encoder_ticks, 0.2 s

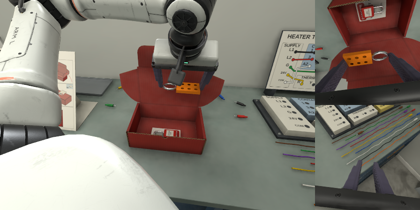R joints 113 39 -96 121 71 -83 83, 514 -130 184, 63 0 -78, 0 -100 0, 30. L joints 143 58 -118 128 88 -98 -76, 425 335 215, 42 39 -82, -68 73 -1, 114. Torso joints 360. Base. Head 52 38. Camera 123 68 442, 49 62 -62, 79 -62 0
3339,2496,961,3421,2861,1102,2993,30,3676,2710,701,3508,3048,933,1184,114,360,0,0,2048,2639,2480

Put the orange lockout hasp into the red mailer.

3339,2496,960,3422,2861,1101,2994,30,3596,2738,677,3567,2953,957,1248,104,361,0,0,2048,2637,2480
